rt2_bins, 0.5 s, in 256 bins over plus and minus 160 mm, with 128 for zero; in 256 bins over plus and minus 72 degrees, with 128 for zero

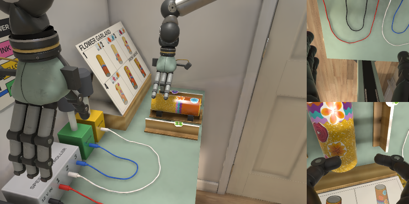R 462 -369 128, 0 20 -98, -1 98 20, 48, tips 0 -34 131, 23 102 129, 0 32 132, -23 100 131. L 537 158 307, 0 0 -100, 0 -100 0, 126, tips 0 76 145, 23 -74 147, 0 -74 147, -23 -74 147. Base. Camera 310 404 556, 21 -83 -52, -97 -25 0

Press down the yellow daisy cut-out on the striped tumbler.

0 92 116 181 115 128 128 81 128 116 136 128 128 128 128 142 136 128 128 128 128 128 128 128 128 128 0 128 128 128 128 128 128 128 128 128 128 128 128 128 128 128
